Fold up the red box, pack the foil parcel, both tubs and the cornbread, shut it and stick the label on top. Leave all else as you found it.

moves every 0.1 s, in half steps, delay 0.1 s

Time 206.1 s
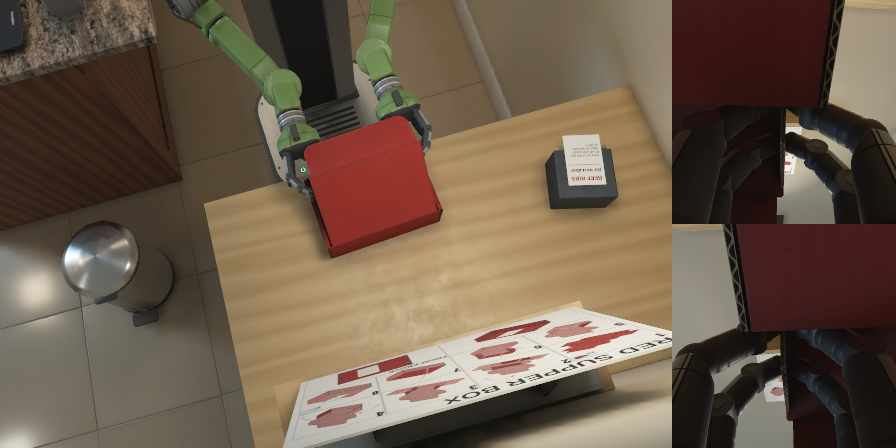C574 R465785347530502405595497530000t518494645i518506646m482507646r482495646e394770462 L518786365534502406594502534000t519505646i518493646m482494645r482506646e509771499

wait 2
Rt500522486i500467478m499466478r500534477
Rt500508496i500487494m500487494r500513494
R498500504t500499500i500500501m500500501r500499500
Rt500499500i500501500m500501500
Rt500499499i500502499m500501499r500499499
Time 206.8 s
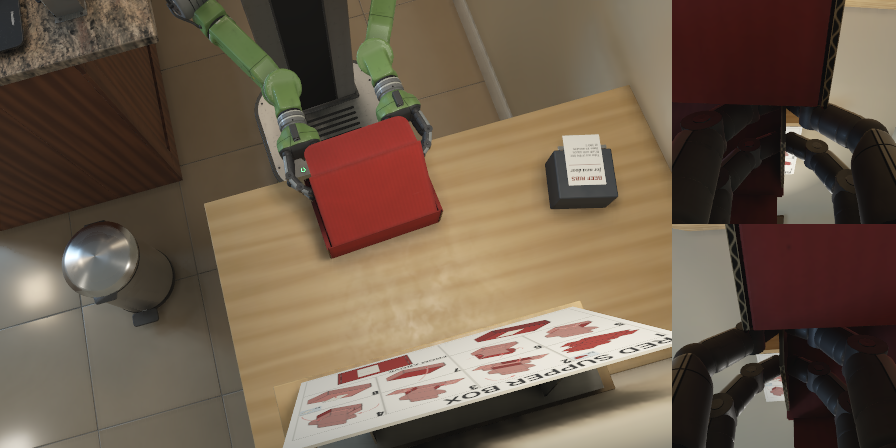C574 R465785347530502405595497530000t518492646i518506646m482508647r482493647e394770462 L518786365534502406594502534000t519505646i518493646m482494645r482506646e509771499

R499500508t500499499i500502499m500502499r500499499
R491500532t500496499i500507499m500506499r500494499
R481498554t500489501i500511501m500512500r500487500
R471494562505500506500t500488501i500511501m500510500r500487500
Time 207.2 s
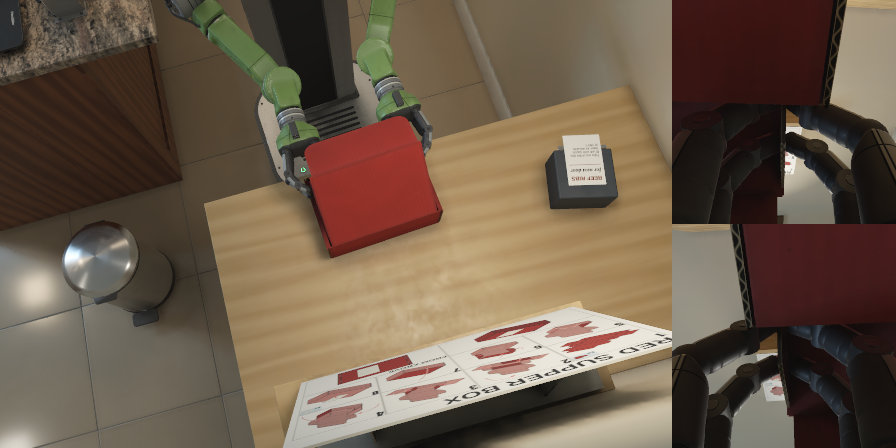C574 R464786350530502405595497530004t518489645i518509645m482510646r482490646e392769463 L519785365534503406594502534000t519505646i518493646m482494645r482506646e509771499

R463492550512500516500t500493501r500492500 Lm500541467
R454488532522498529500t500499500r500498500
R446486515529498538500t500502500
R444480502530498543500
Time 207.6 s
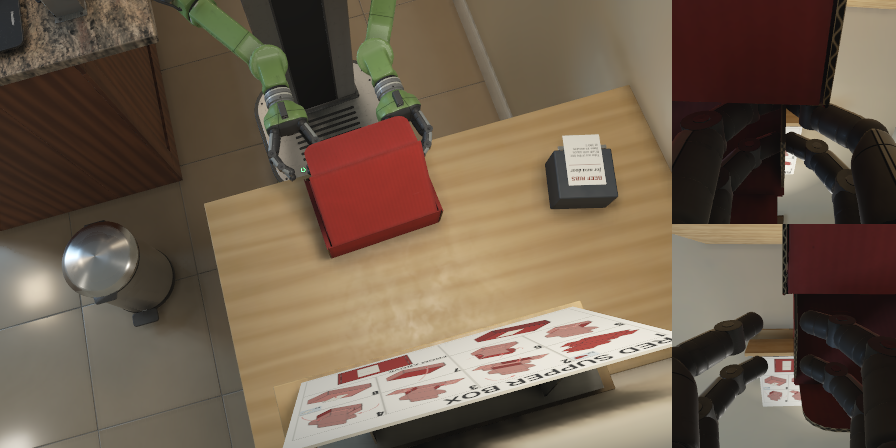C574 R456785360529514405595506530025t518479646i518520646m482520646r482479646e382762470 L518785365534503406594502534000t519505646i518493646m482494645r482506646e509771499

R443478488528498541500
R445474476527496540500
R457464472528490541500e570490500
R474454475531480544500e568520464
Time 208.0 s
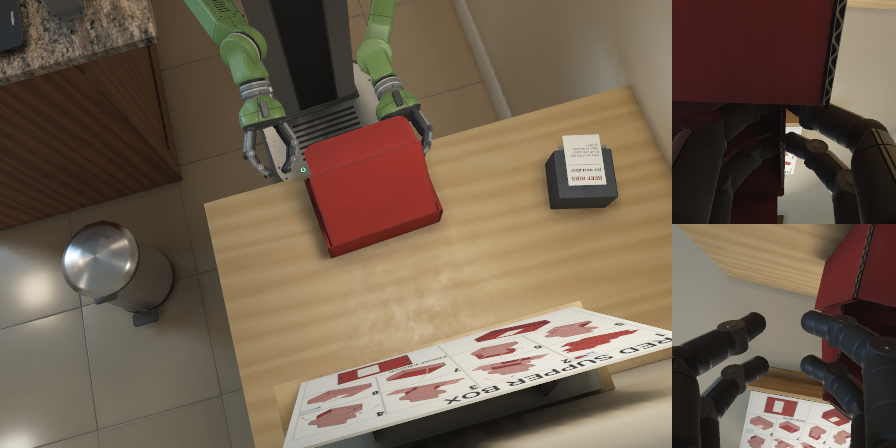C574 R444781358522541411590526535024t518480646i518520647m482520646r482480646e390752479 L518785365534502406594502534000t519505646i518493646m482494645r482506646e509771499

R500444480532468546500e560536427
R525438486532460543500e554534395
R538434491531456542500e551518374
R544436495531454542500
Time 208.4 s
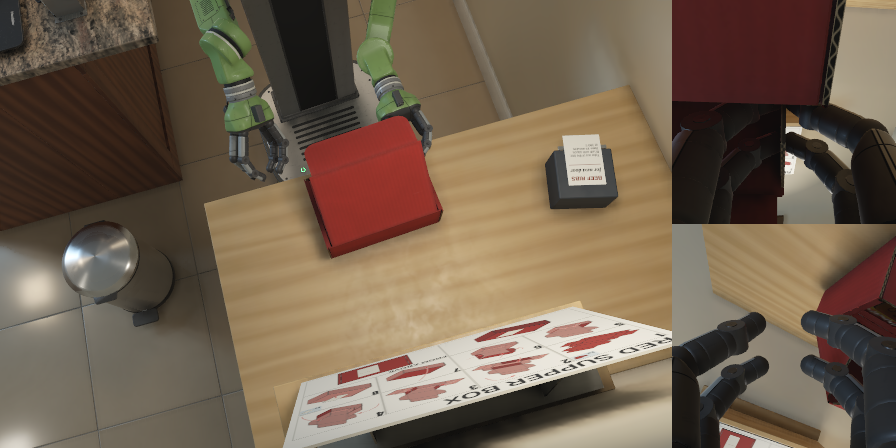C574 R442771354521565427570542558024t518480646i518520647m482520646r482480646e402758467 L519785365534503406594502534000t519505646i518493646m482494645r482506646e509772499

R557444500530454540500
R574456505526452538500
R587466510525450536500
R594474515524448535500
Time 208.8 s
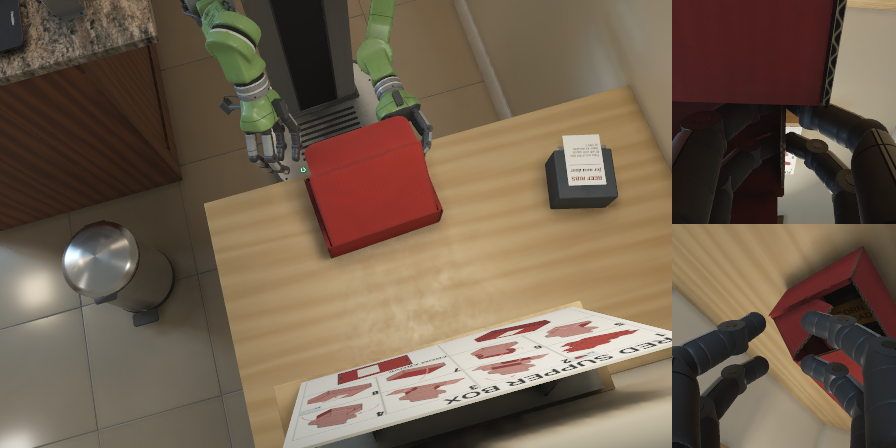C574 R454760355520584449533543584024t518480646i518520647m482520646r482480646e412752442 L518785365534503406594502534000t519505646i518493646m482494645r482506646e509771499

R595482514527450532500e567442420
R594494509530452530500e574440422 Le500504500
R591510502534454529500e576432425 Le502506499
R586524501539458528500 Li500543468
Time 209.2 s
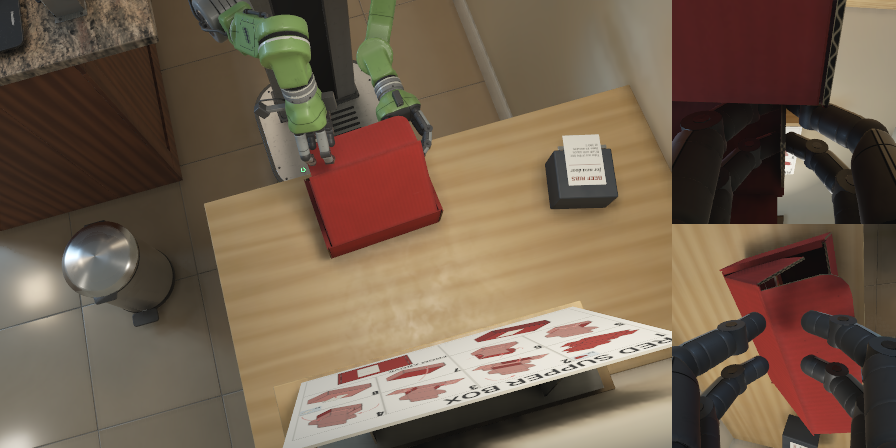C574 R474757357513595472491529595024t518480646i518520647m482520646r482480646e426740425 L519785365534503406594502534000t519505646i518493646m482494645r482506646e509771499

R560518500529472518500
R525510504513490508500
R501504504503498500500
hold
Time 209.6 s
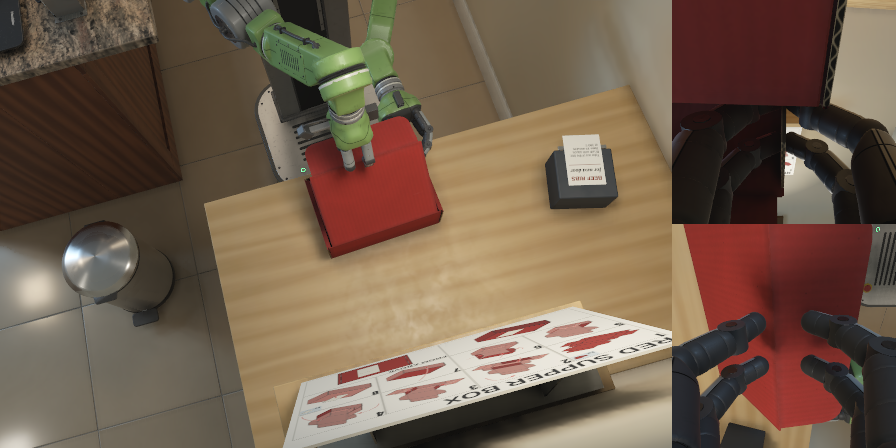C574 R486761358502600493468507595024t518480646i518520647m482520646r482480646e437728415 L519786365534503406594502534000t519505646i518493646m482494645r482506646e509771499

Rt500498500i500502500m500501500r500498500 Lt500472481i500539472m500538470r500464474
R498508501503500500500t500492500i500507500m500507500r500493500 Lt500486493i500520490m500519489r500482490
R500518500t500487500i500513500m500513500r500487500 L498498501t500501500i500501500m500500501r500499500
R500524497504500502500t500484500i500517500m500517500r500483500 L497498502t500501500i500499500m500499500r500501500
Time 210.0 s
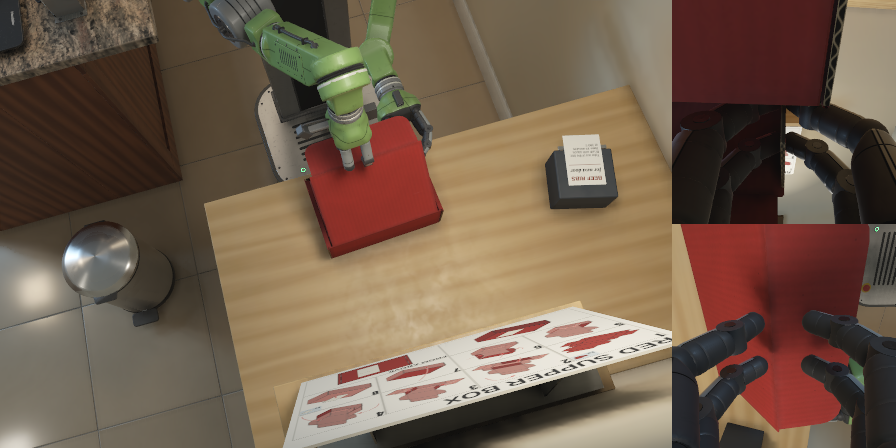C574 R486761358502600494468506595028t518478646i518522647m482522646r482478646e437729415 L519785365534502406594502534000t519505646i518493646m482494645r482506646e509771499

R500526497506502501500t500483500i500518500m500518500r500482500 L498498504t500501500i500499500m500499500r500501500
R499526498507502502500i500513500m500513500r500487500 Lt500501499i500498499m500499499r500501499
R497524500506500501500 L496498505t500503499i500497499m500497499r500503499
R499524498506500501500i500504500 L490498523t500510500i500490500m500489500r500510500
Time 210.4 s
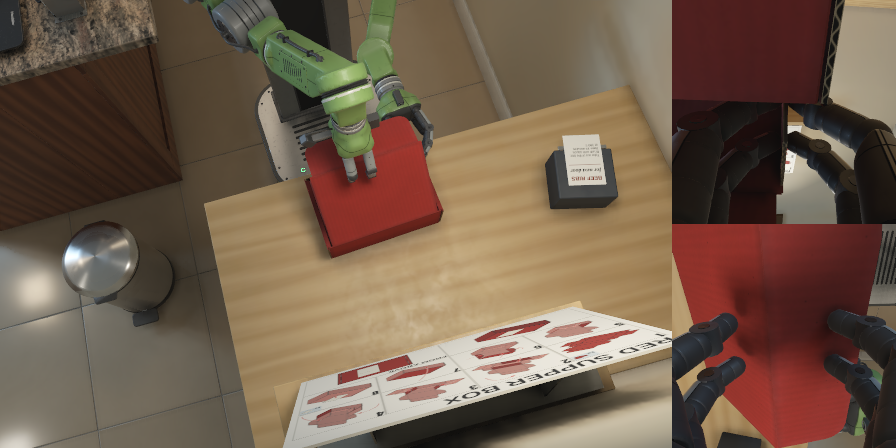C574 R486767358501600498469502595066t518459646i518540647m482541647r482459646e438730413 L519785366534502406594503534002t519509647i518491647m482491646r482509646e509771500

R499524498504500502500i500503500 L480498547t500517500i500485501m500484501r500518500
R498516501503500500500 L482496563504500499500t500523499i500482500m500481501r500519500
Re499496498 L494496569513502498500t500519500i500481500m500481501r500519500
R498502501500500500500 L512496566525504496500t500516500i500481500m500481500r500518500
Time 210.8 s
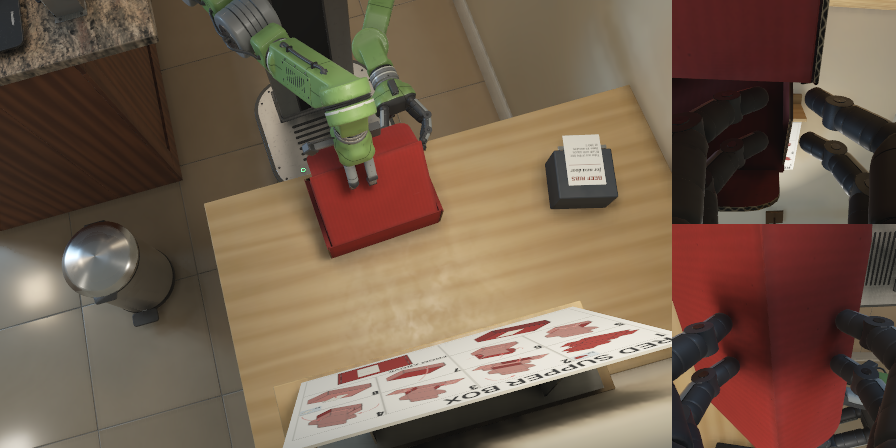C574 R486771357500600502468498595072t518456646i518544647m482544646r482457646e439732412 L516785373534503406594502534031t519526646i518478647m482478646r482524646e513769506

L527496560535506496500t500510500i500484500m500485500r500514500
R498500501i500499500 L537494552542506496500t500506500
L549492528540502497500
L561494502538496497500
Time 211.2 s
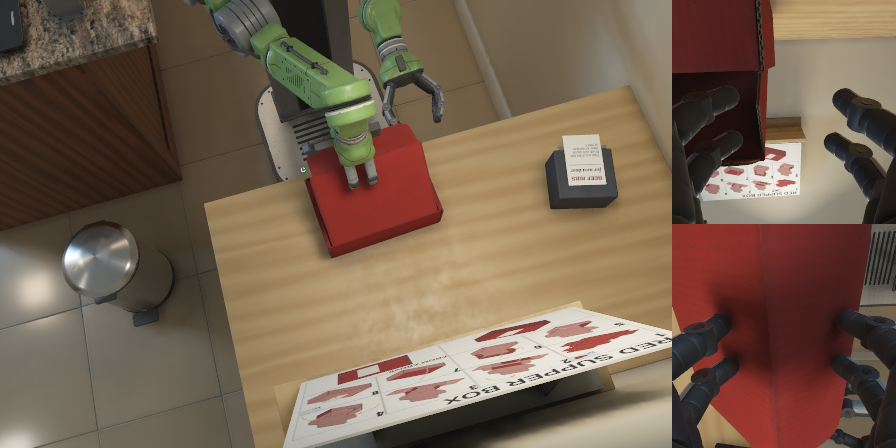C574 R486771357499600502468498595073t518456646i518545647m482544646r482456646e439731412 L521785386531525408595493530067t519542646i518459647m482459647r482541646e511761520

L575496474535488496500
L587500450533484498500
L581500424533488508500
L561498404531498522500
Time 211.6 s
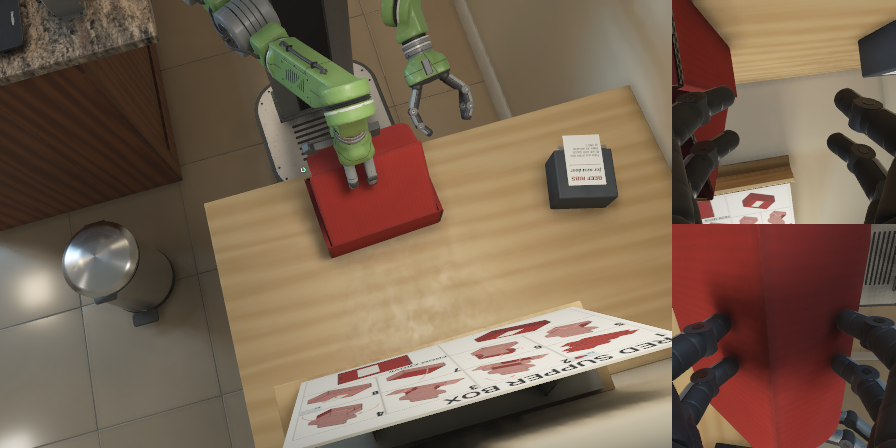C574 R486771357500600502468498595073t518456646i518544647m482544646r482456646e439732412 L537785382538546419593483534069t519543646i518457647m482457647r482542646e499763508

L538494391528508534500
Ri500499500 L525492384525516544500
Rt500500501m500499501 L516490381525520546500
L512490379525520546500
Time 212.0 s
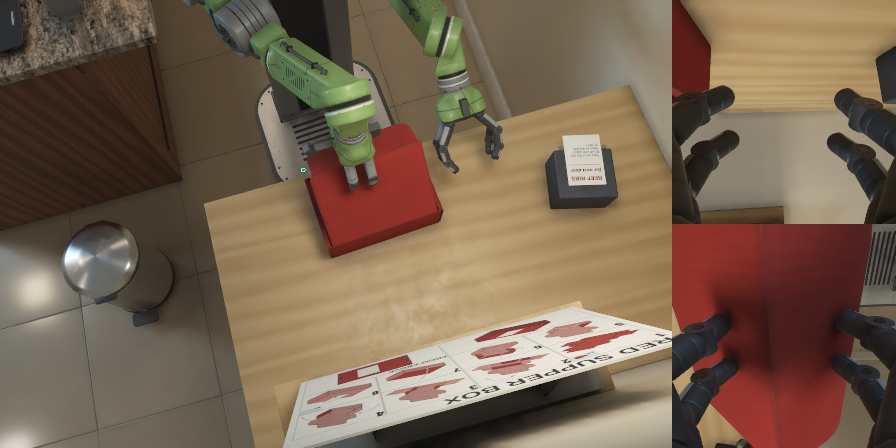C574 R486771357499600502468498595073t518456646i518545647m482545646r482456646e439732412 L547786360522567430596497528069t519543646i518457647m482457647r482542646e506767473

L492494389529516538500
Rt501500500 L464500402536508528500
L430508417542500516500
L406514428548496504500
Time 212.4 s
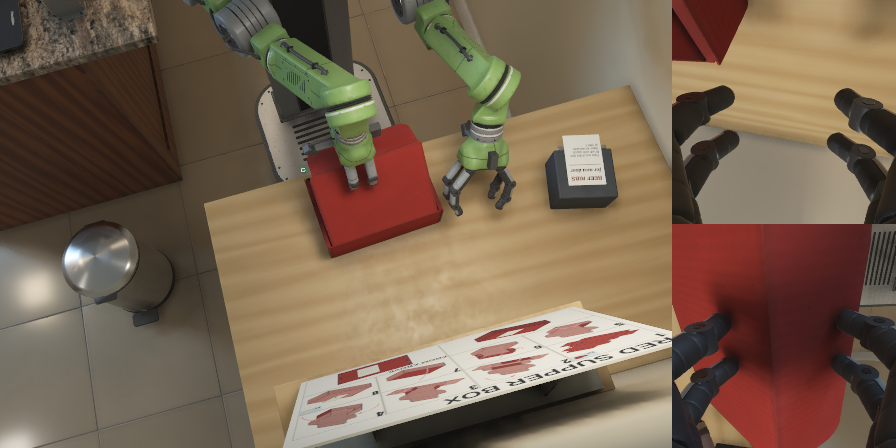C574 R487771357499600502468498595073t518456647i518544647m482545647r482456646e439732412 L545785337494583444596519519069t519543646i518457647m482457647r482542646e520756440

L396518438548494497500
Rm500498499 L398518444544494495500
Rt499501499 L412522463533496498500
L432526486520498497500
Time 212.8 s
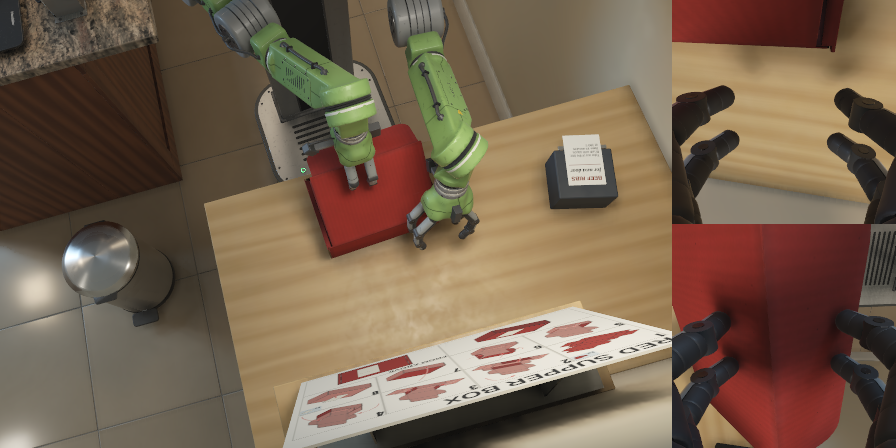C574 R486771357499600502468498595073t519455647i518544647m482544647r482456646e439732412 L526789324495597475595512528069t519543646i518457647m482457647r482542646e516739415

L449532506509500498500
Rm500499500 L459534516503500500500
L472526516
L486512508
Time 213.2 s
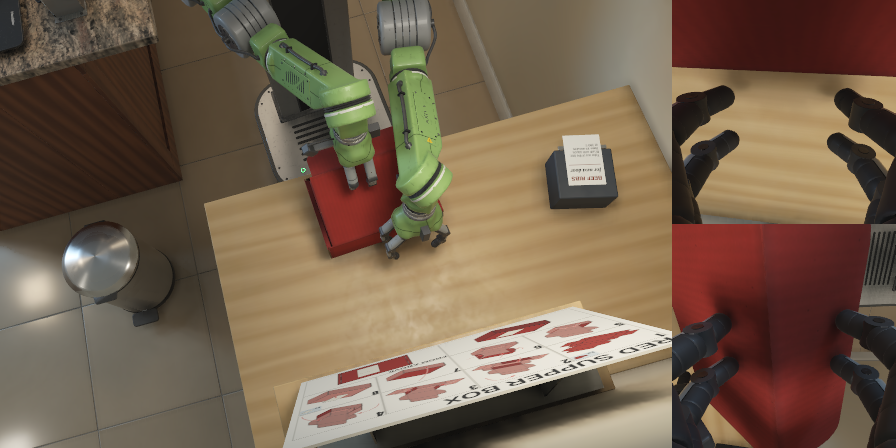C574 R486771357499600502468498595072t518456646i518544646m482544646r482456646e438732412 L514796323496599485595508530069t519543646i518457647m482457647r482542646e510736410

hold
L501500502
hold
hold
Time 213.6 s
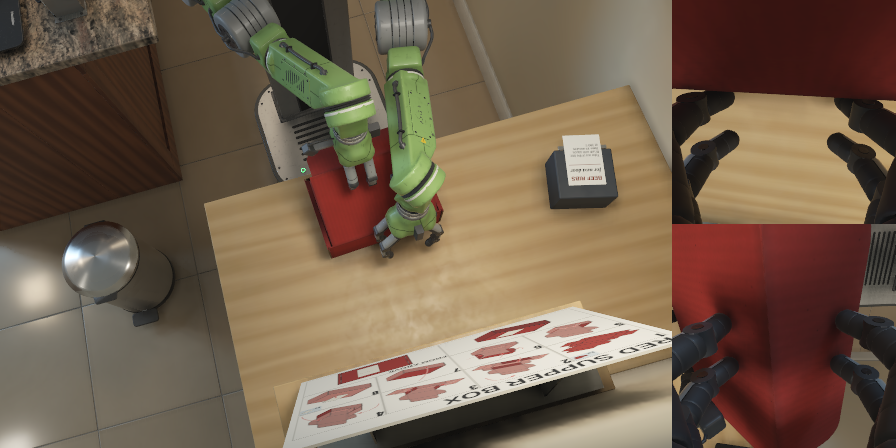C574 R486771357499600502468498595072t518456646i518544646m482544646r482456646e438731412 L512798323496599484595509530069t519543646i518457647m482457647r482542646e509737411

hold
L500500503
hold
hold
hold
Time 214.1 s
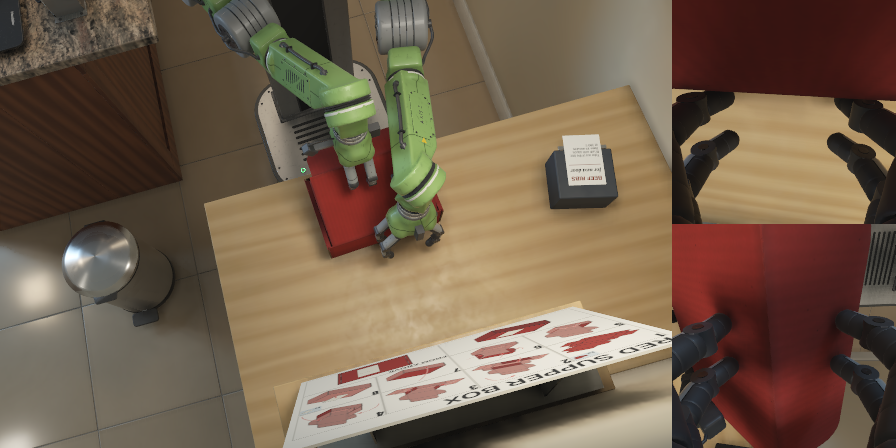C574 R486771357499600502468498595072t518456646i518544646m482544646r482456646e438732412 L512798324496599484595509530069t519543646i518457647m482457647r482542646e510737411

R501516504489500496500e492522516 Le500496497
R501530504480500493500e481544532 Le500494497
R500536500475500494500m500500501
R504532492478500494500t500500501m500499501
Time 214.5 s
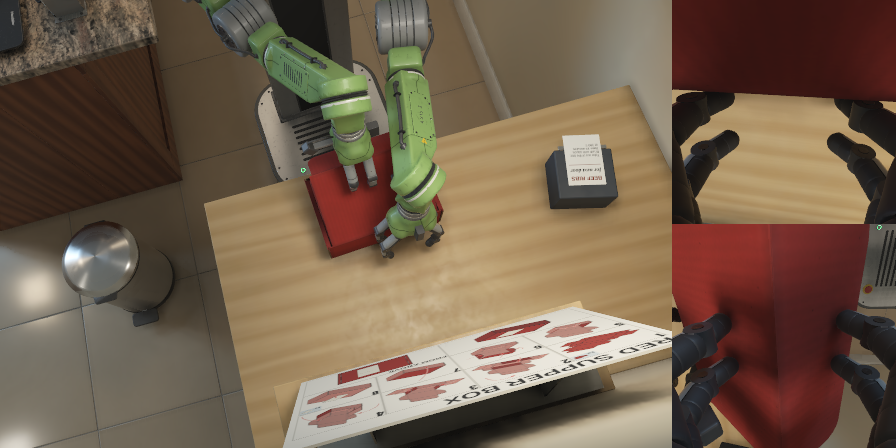C574 R486775357503600493469507595072t518456646i518544646m482544646r482456646e436736415 L512798324496599484595509530069t519543646i518457647m482457647r482542646e510737411

R507530482481500494500i500499501
R508530477484500495500
R505530484486500495500
R502532493489502496500m500497500
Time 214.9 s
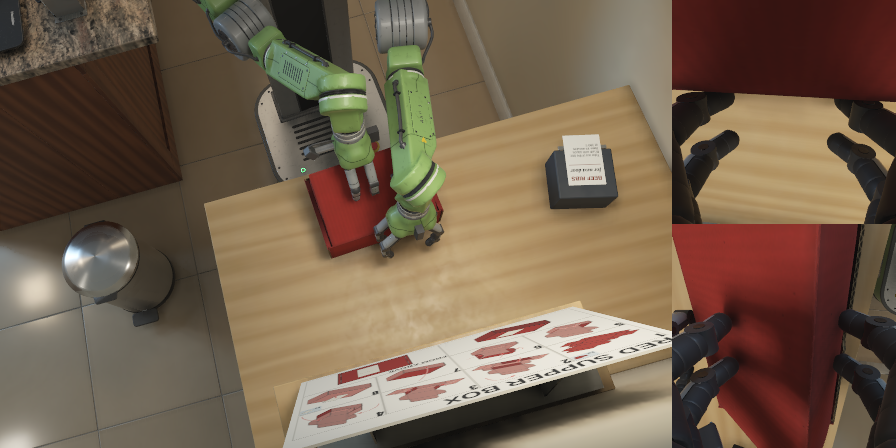C574 R488781353506598481469520593074t518456647i518546647m482546647r482456646e435744418 L512798324496599484595509530069t519543646i518457647m482457647r482542646e510736411

R498534504497502500500i500497500
R496532511507500502500t500504500i500494500m500494500r500506500
R497526510t500507499i500491499m500490499r500510500
R498516504506500501500
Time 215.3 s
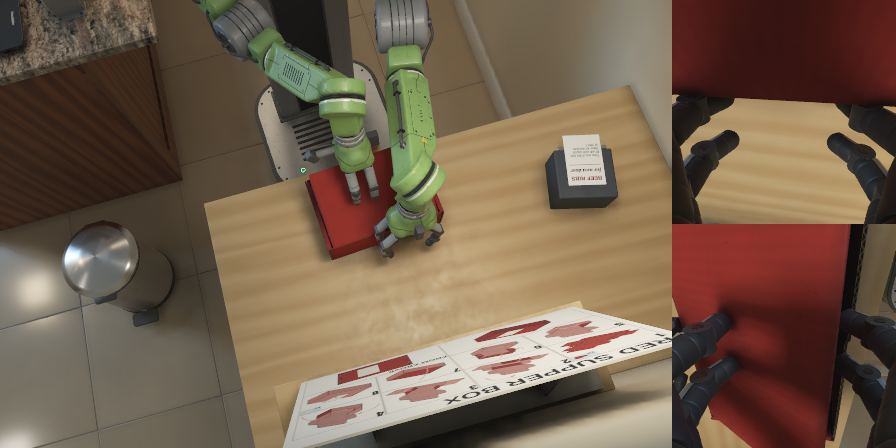C574 R488787354506598480469521593074t518456647i518546647m482546647r482456646e433748420 L512798324496599484595509530069t519543646i518457647m482457647r482542646e510736411

Rr500510500
Lt500501500
Rm500493500
L500498503i500499500
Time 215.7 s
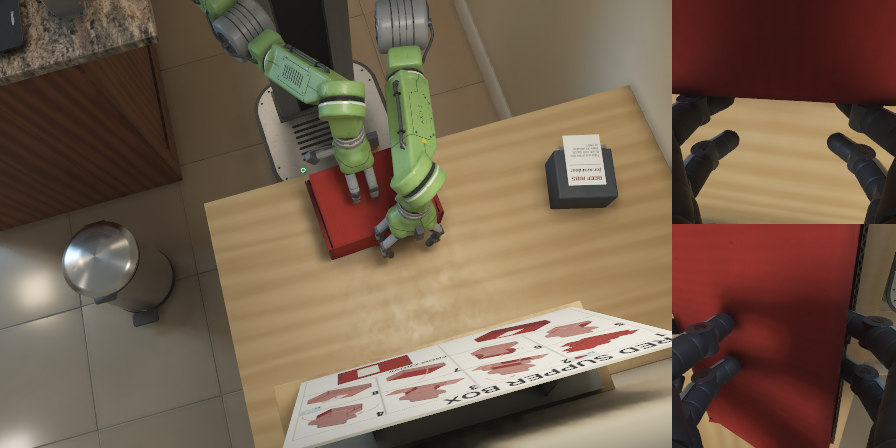C574 R488787354507598481469521593070t518458646i518543647m482544647r482457646e433748420 L512798324496599484595509530070t519543646i518457647m482457647r482542646e510736411

Rt500503500i500496500m500495500r500507500
R498508507507500502500t500501500i500499500m500498500r500502500
R497508512511500504500t500499500i500501500m500501500r500499500
R495508514512498506500t500499500i500501500m500501500r500499500
R495508514512498506500t500499500i500501500m500501500r500500501 Lt499500500
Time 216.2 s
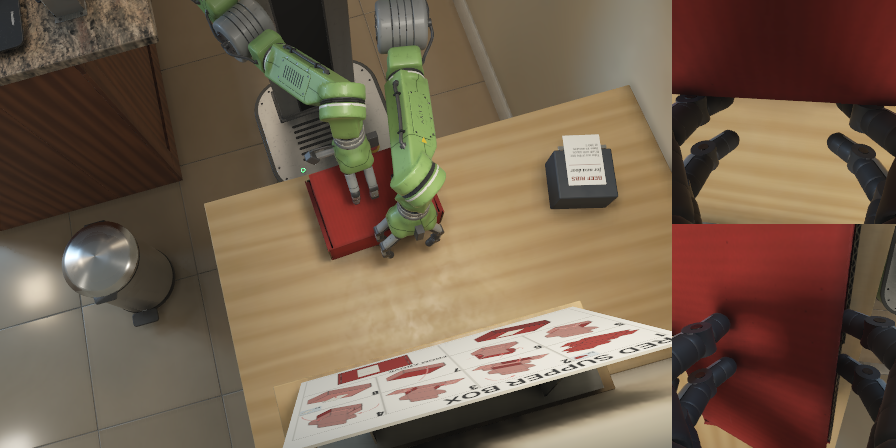C574 R487787355506598484469517594076t518454646i518546647m482546647r482453646e433748420 L512798324496599484595509530070t519543646i518457647m482457647r482542646e510736411

R496510511514500505500t500501500i500501500m500501500r500501500
R497512510514500505500i500501500m500501500
R497514510514500505500r500504500
R499514508514500505500t500502500 Lt501500500
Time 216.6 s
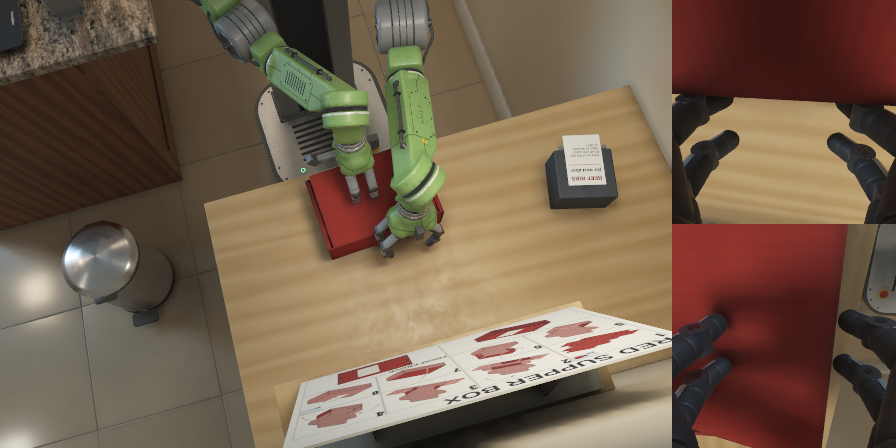C574 R487789356503600491468509594077t518453646i518546647m482546647r482450646e434746418 L512798324496599484595509530071t518543646i518457647m482457647r482542646e510736411

R499514506516500505500t500502500r500506501
R498516504519500506500t500502500r500507501
R498512504516500505500r500508501
R498508504t500499500
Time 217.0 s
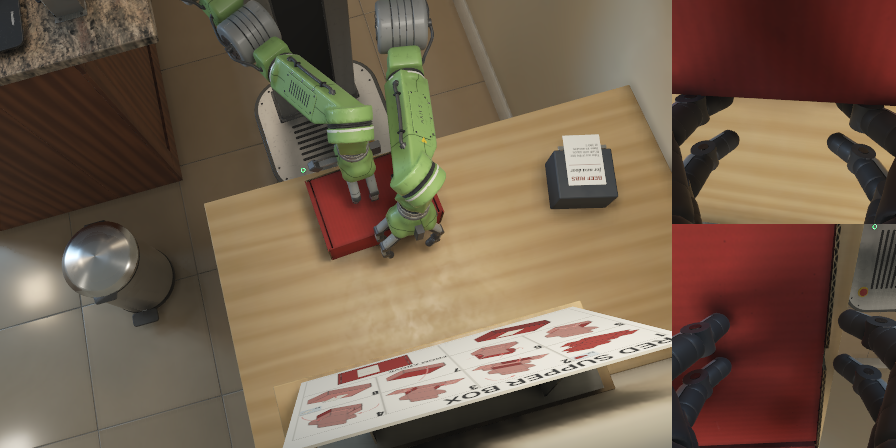C574 R487791357500600502468498595075t518455646i518546647m482546647r482450646e437743414 L512798324496599484595509530071t519543646i518457647m482457647r482542646e510736411

Rt500499500r500508501
Rr500509501
hold
R496498505r500510501 L503490498t500495500i500505500m500505500r500495500
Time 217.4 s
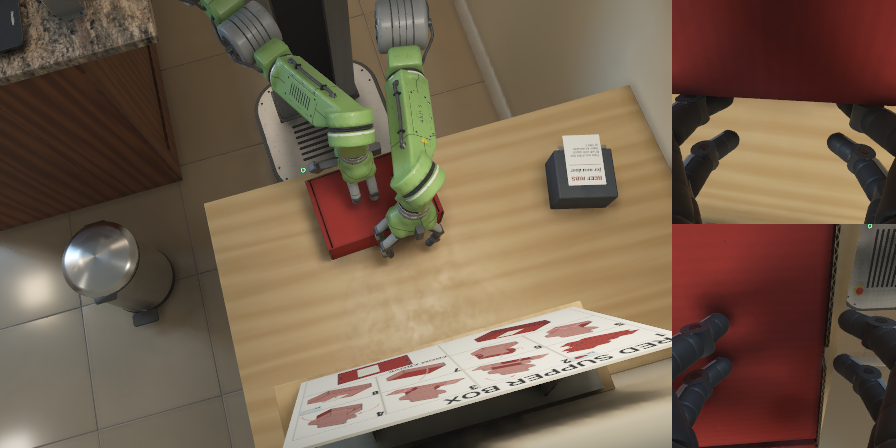C574 R487791357500600503468497595076t518454646i518546647m482546647r482451646e437742413 L512798324496599484595509530071t519543646i518457647m482457647r482542646e510736411

R496478505 L509470488t500489500i500511500m500511500r500489500
R497458500504504502500r500508500 L516442488t500488500i500512500m500512500r500488500
R494452492507514500500r500498500 L526412501498498501500t500488500i500512500m500512500r500488500
R488462484510528497500r500495500 L541406522495492504500t500488500i500512500m500512500r500488500
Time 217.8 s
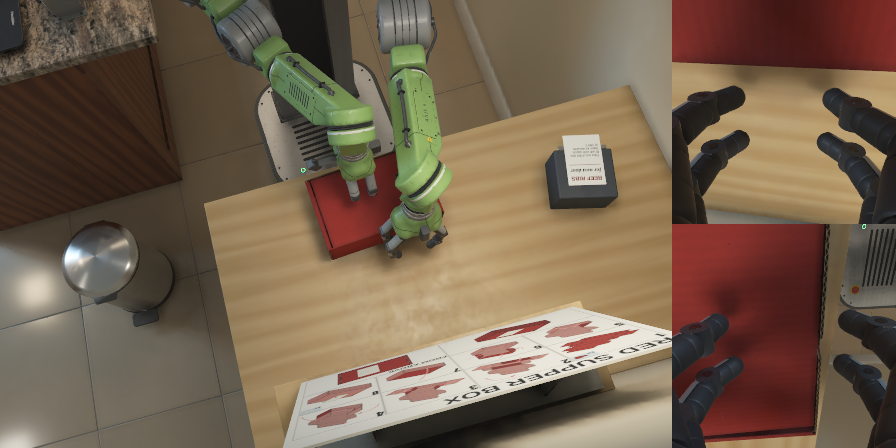C574 R486786356499600505471495595076t518454646i518546647m482546647r482460647e438739412 L515790321496599484595509530050t519533646i518466647m482467647r482533646e510733409

R482476473514542495500r500494500 L559428548488480507500t500495499i500506499m500506499r500494499
R476486465517554492500 L576456571481468512500t500483495i500525492m500525492r500475492
R476488461518560491500 L586476585476458518500t500497500i500503500m500503500r500498500
R473490460518562491500 L593484590473454520500t500496500i500507499m500507499r500494499
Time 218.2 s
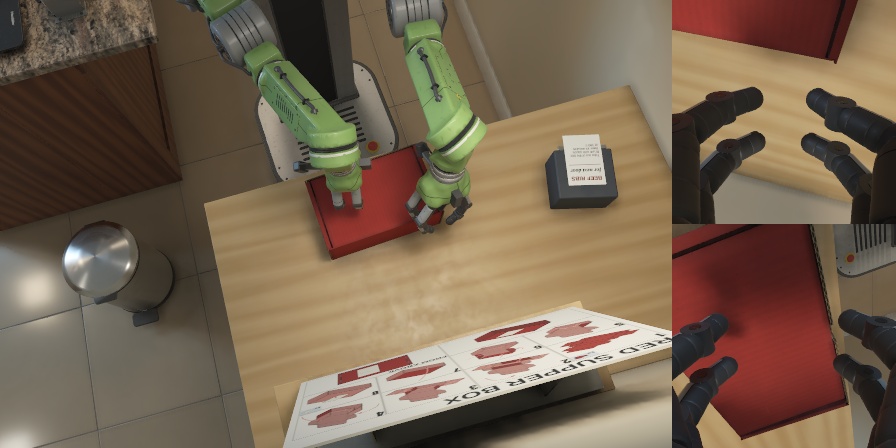C574 R483781350507599515502485599076t518454646i518546647m482546647r482455647e437732406 L528776331494596473588519544020t519518644i518483644m482484644r482516643e515735419

R473492460518562491500 L591488592472454519500t500487496i500518493m500518493r500483494
R473494460520562493500 L590488590473454518500t500502501i500496502m500496502r500504502
R473492460520562493500 L590490590474456519500i500493503
R473492460517562492500 L592498586473458520500
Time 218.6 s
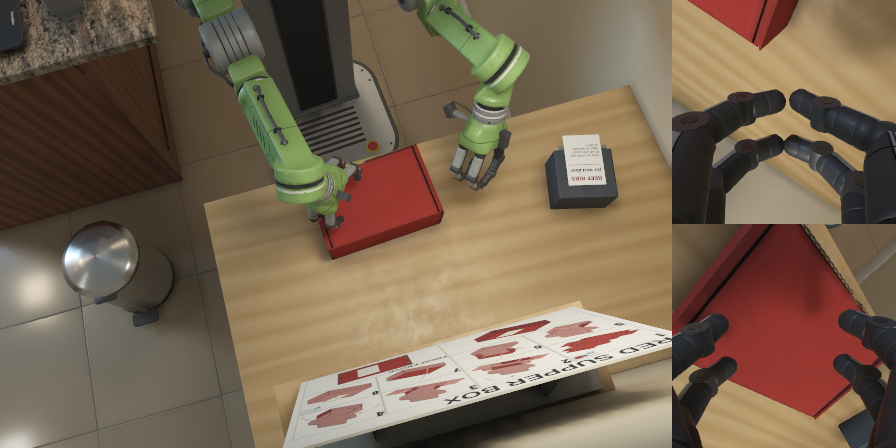C574 R478780342521595523543470585076t518454646i518546647m482546647r482454646e433727399 L547773349494587451565541564008t519514644i518490643m482490643r482511643e520745442

R473494460517562492500 L593510580473462520500
R473492460518564491500 L595522576473468520500
R473492460518562491500 L594534572473472520500
R479494468514550492500 L596544568471476522500
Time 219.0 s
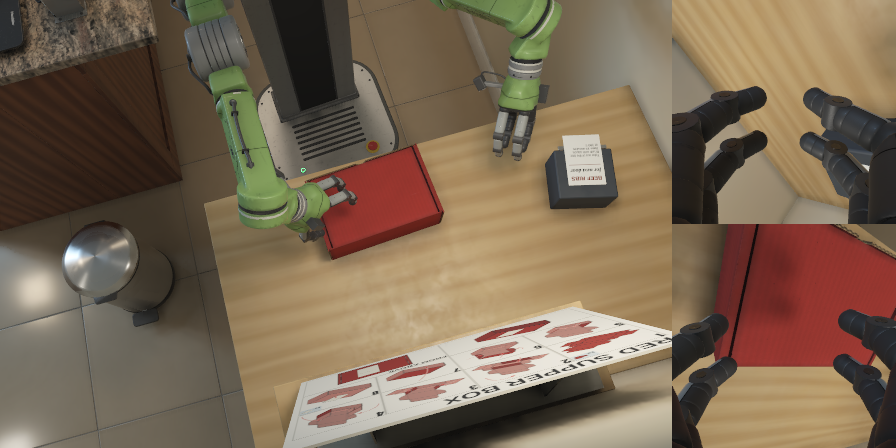C574 R473778333537590522573457552076t518454646i518546647m482546647r482454646e428724394 L567775365496575434541562567025t519521646i518480647m482480647r482521646e519752459

R488498484508526497500 L598548567471478522500
R496498498502508499500 L598550567471478522500
L598550567472478523500
L596550565472478523500
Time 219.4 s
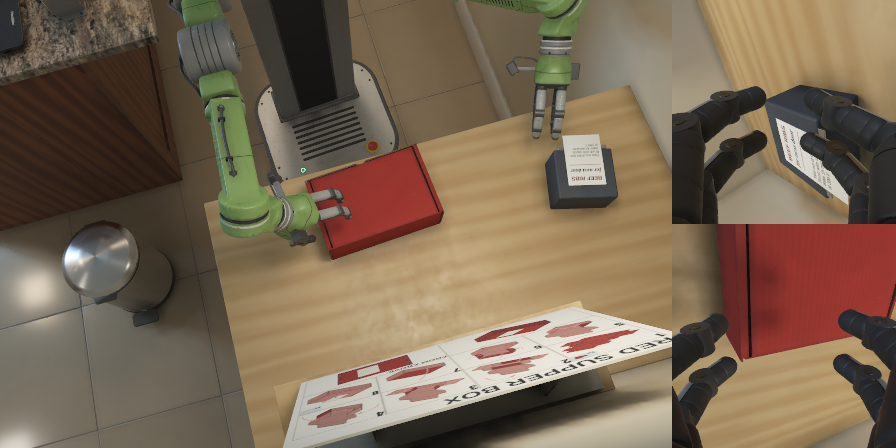C574 R471778330543588520580453536076t518454646i518546647m482546647r482454646e425723392 L587785379496558419519580557025t519521646i518480647m482480647r482521646e521757466

L596548565471478522500
L578540554478482517500
L540520530489490508500
hold
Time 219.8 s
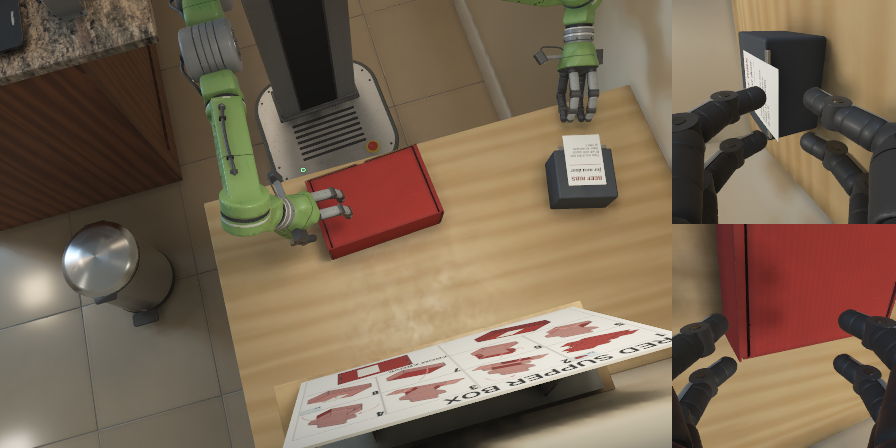C574 R471778330543588520580453537076t518454646i518546647m482546647r482454646e425723392 L605794391500542409500591542025t519521646i518480647m482480647r482521646e530760468

hold
L494496499
hold
hold
